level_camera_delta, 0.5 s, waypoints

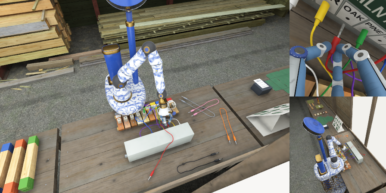R 138 1030 570, 15 86 -48, -95 -1 -32, 6, tips 0 -22 146, 6 1 148, -4 2 146. Base. Camera 1092, -2 77 64, 100 3 0

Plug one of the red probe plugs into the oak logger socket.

R505500485500503500507t500513495i478490485m518490487 B500499500
